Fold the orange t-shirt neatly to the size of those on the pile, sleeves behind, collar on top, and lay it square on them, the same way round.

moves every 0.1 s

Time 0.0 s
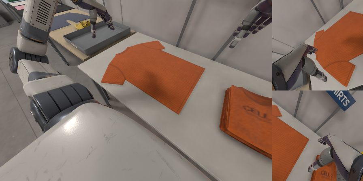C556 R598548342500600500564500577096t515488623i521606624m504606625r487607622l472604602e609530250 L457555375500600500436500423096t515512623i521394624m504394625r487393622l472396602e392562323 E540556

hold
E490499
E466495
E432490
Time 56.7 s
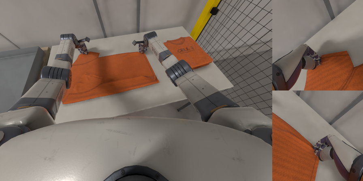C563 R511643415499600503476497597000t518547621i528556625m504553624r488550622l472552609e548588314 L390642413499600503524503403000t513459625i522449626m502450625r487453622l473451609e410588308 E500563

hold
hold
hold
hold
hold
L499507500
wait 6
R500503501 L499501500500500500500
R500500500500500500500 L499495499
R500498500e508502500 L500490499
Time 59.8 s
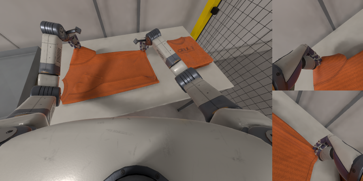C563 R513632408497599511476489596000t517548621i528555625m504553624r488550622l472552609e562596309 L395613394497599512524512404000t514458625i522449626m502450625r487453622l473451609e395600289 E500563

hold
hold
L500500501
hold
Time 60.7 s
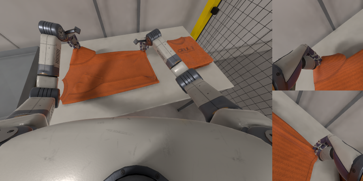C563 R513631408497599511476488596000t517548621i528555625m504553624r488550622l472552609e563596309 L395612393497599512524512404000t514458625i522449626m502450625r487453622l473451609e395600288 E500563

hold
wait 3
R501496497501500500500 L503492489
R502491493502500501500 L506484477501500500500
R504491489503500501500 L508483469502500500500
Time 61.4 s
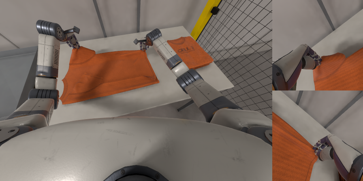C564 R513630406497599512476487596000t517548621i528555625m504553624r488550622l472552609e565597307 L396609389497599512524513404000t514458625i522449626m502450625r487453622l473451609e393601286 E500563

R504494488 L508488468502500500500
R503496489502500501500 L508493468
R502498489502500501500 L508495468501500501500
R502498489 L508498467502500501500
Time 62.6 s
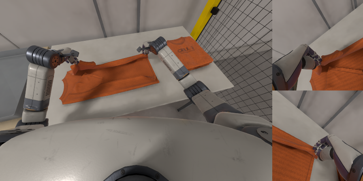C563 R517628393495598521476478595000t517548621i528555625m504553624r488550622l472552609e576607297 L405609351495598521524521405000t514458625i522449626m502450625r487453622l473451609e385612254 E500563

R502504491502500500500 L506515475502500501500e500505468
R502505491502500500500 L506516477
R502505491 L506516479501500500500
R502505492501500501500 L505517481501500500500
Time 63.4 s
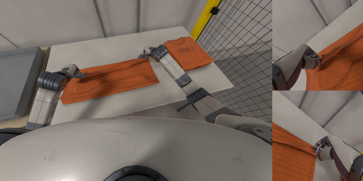C563 R518632387493597525477474594000t517548621i528555625m504553624r488550622l472552609e580612290 L409622335494597525523526406000t514458625i522449626m502450625r487453622l473451609e388616230 E500563

R501506495502500500500 L503518490
R501506496 L502517491501500500500
R501505496t502524487 L502516492502500500500
R501504497501500501500 L502516494
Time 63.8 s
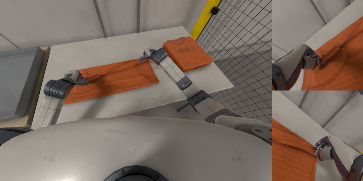C563 R519634385493596527477472593000t517548621i528555625m504553624r488550622l472552609e581614288 L410629331493596527523528407000t514458625i522449626m502450625r487453622l473451609e392617222 E500563

R501505497m501492496r500499500 L502515495501500500500
R501505497501500500500i492482492l500499500e504501496 L501513496
R500504498501500500500e504500497 L500512496501500500500
L500507498
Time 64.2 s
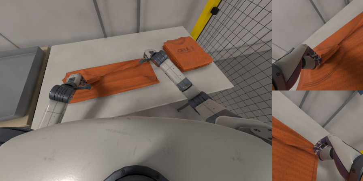C563 R519636384493596528477471593000t517548621i527556626m504554625r488549622l472551609e582614286 L411635329493596528523529407000t514458625i522449626m502450625r487453622l473451609e395618217 E500563

R500501500
hold
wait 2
L500500500
hold
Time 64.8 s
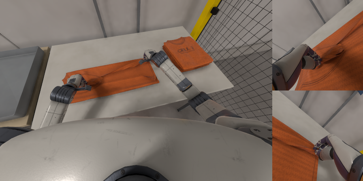C563 R519637384493596528477471593000t517548621i526556626m504554625r488549622l472551609e582614286 L411636329493596528523529407000t514458625i522449626m502450625r487453622l473451609e395618216 E500563

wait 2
R500500500499500500500 L500500500499500500500t506464481
R500500500498500499500t501515492i494487494m500497498r499506501l499505501 L500499501498500500500t505474487i498514494m502503497r499494501l498495501
R500499500497500499500t499491501i495504499m500511501r499515501l498518502 L500499501497500500500t502500497i499493500m500487500r499483501l497482502
R500499500497500499500t499469504i497517500m500518501r499524501l500526501 L500499501497500499500t501524500i499478500m500477500r499475501l499474501
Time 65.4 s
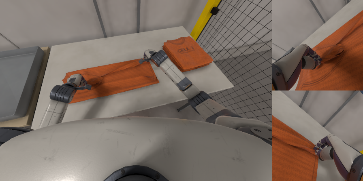C563 R519637384494596526477473593000t515548621i523558626m503557625r487555622l471557610e582614287 L411635329493596526523527407000t514457624i522446626m503446625r487447623l471445610e394618218 E500563

R500499500497500499500t500464504i499517500m501523501r500524499l501521500 L500500500497500499500t501530501i499474499m501474500r501477500l501475499
R500499500497500499500t500472502i499519500m500517500r501516499 L499499500497500499500t501528501i500478499r501487499
R500499500497500500500t500489500i499510500r501508499l501507498 L500500500496500499500t500512500i500490499r501491499l502492499
R500500500497500499500m500502500 L500499501r500494499
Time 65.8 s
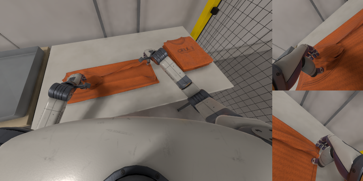C563 R519636383494597522476477594050t515514625i521579626m504579625r487579622l472579610e582613289 L411635329495597522524522405051t515486624i521420625m504421625r487424622l472420610e393618220 E500563

R500499501497500499500 L500500500497500500500
R500499500497500499500t500501500 L500499500497500500500t500499500
R500499500497500499500 L500499500496500499500
R500500500497500499500i500499500 L500499501497500499500
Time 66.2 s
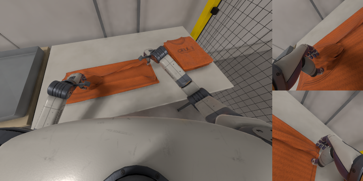C563 R519636383496598518476481595050t515514625i521580626m504579626r487580622l472582609e581612291 L411635329495598518524518405051t515486624i521420625m504420625r487420622l473418610e392617223 E500563

R500499500497500500500 L500500501497500499500
R500499500497500500500 L500500501497500499500
R500499501497500499500 L500500500497500499500
R500499500497500499500 L500499500497500500500
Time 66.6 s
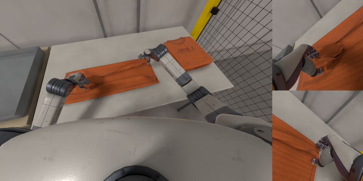C563 R519636383497599514476486596050t515514625i521579626m504579626r487580622l472582609e580610292 L411635329497599513524514404050t515486624i521420625m504420625r487420622l473418610e390617225 E500563

R500500500497500499500 L499499500497500500500
R500499500497500499500 L499499501497500499500
hold
hold
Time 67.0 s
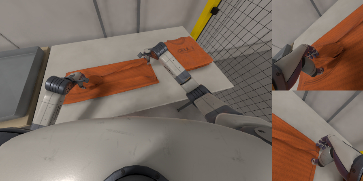C563 R519635383498599510476490596050t515514625i521579626m504579626r487580622l472582609e579609294 L411635329497600510524510403050t515486624i521420625m504420625r487420622l473418610e390617228 E500563

hold
R497499504495500499500 L499498504495500499500
R494498507489500498500 L497497509489500497500
R492498510487500497500 L495498513486500496500
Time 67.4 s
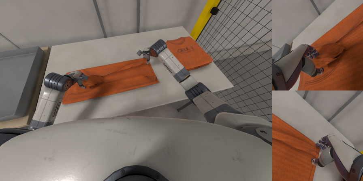C563 R518635385499600503476497597050t515514625i521579626m504579626r487580622l472582609e576607298 L410634331499600503524503403050t515486624i521420625m504420625r487420622l473418610e388616234 E500563

R492499509487500497500 L495499513486500496500
R493500507488500497500 L496500512488500497500
R494501506489500497500 L497502510489500498500
R495504506490500497500 L498505508490500498500
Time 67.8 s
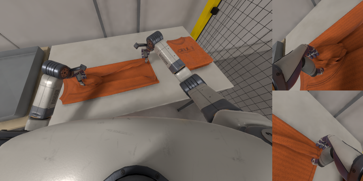C563 R515635387503599486476514596050t515514625i521579626m504579626r487580622l472582609e568600305 L409634335504599485524485404050t515486624i521420625m504420625r487420622l473418610e386614247 E500563

R496505504490500497500 L499506505491500498500
R498505500491500498500 L500506500492500498500
R500504496493500498500 L501505495493500498500
R502504494496500499500 L502504492
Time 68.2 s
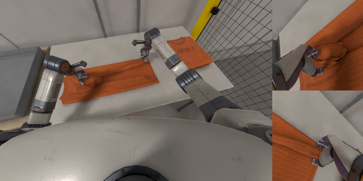C564 R515637386506596473477527593050t515514625i521579626m504579626r487580622l472582609e563596309 L409637335506596473524472407050t515486624i521420625m504420625r487420622l473418610e387614252 E500563

R502503492498500499500 L503503490498500499500
R503502492 L503502490
R503501491499500500500 L502500490
R503500491 L502500490
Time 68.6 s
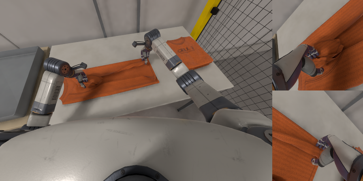C563 R516638383507596471477529593050t515514625i521579626m504579626r487580622l472582609e564598307 L410637331507596472523471407050t515486624i521420625m504420625r487420622l473418610e387614249 E500563

R502499491 L503499490
R502499491 L503499490
R502500491 L502499490
R502500491 L502499490
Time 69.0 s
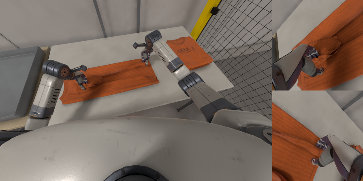C563 R517638379507595471477530593050t515514625i521579626m504579626r487580622l472582609e567600305 L411637327507596472523471407051t515486624i521420625m504420625r487420622l473418610e386614246 E500563

R502500491 L502500490
R502501491 L503500490
R502501491 L503500491
R503501491 L503500491
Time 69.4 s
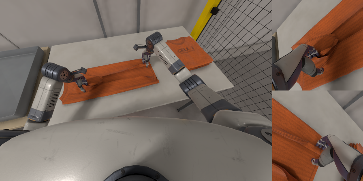C563 R517638376507595471477530593050t515514625i521579626m504579626r487580622l472582609e569602303 L412637323507596472523471407051t515486624i521420625m504420625r487420622l473418610e386614242 E500563

R503500491 L502501490
R502500491 L502501489
R502500491 L503500490
R502500491 L503500491
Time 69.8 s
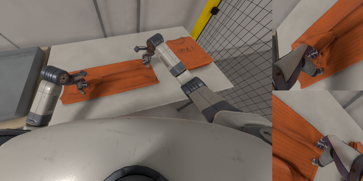C563 R518638372507596471477530593050t515514625i521579626m504579626r487580622l472582609e572604301 L413637319507596472523471407051t515486624i521420625m504420625r487420622l473418610e386614238 E500563

R502501491 L503500491
R502501491 L502501490
R502501491 L502500489
R503500491 L502500490
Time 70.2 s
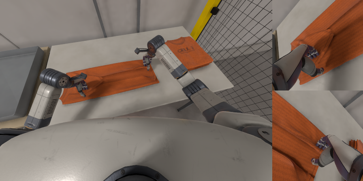C563 R519638368507595471477530593050t515514625i521579626m504579626r487580622l472582609e574606299 L414637315507596472523471407051t515486624i521420625m504420625r487420622l473418610e386614235 E500563

R503500491 L503500490
R503501491 L503501490
R502501491e508501496 L503501490
R502500491 L503501490
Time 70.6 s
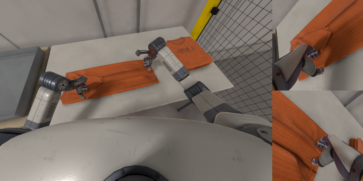C563 R520638365507595471477530593050t515514625i521579626m504579626r487580622l472582609e576607297 L415637311507596472523471407051t515486624i521420625m504420625r487420622l473418610e386614231 E500563

R502499491 L503500490
R502498492 L502499490
R502497492 L502498490
R502496492 L503497491
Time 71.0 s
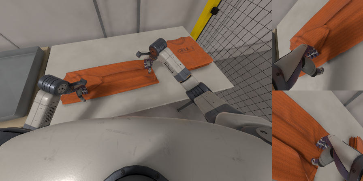C563 R521638361507596471477530593050t515514625i521579626m504579626r487580622l472582609e579608296 L416637307507596472523471407051t515486624i521420625m504420625r487420622l473418610e386614227 E500563

R502496492 L503496491
R502495493 L503495492
R502494493 L503494492
R502493493 L503494493
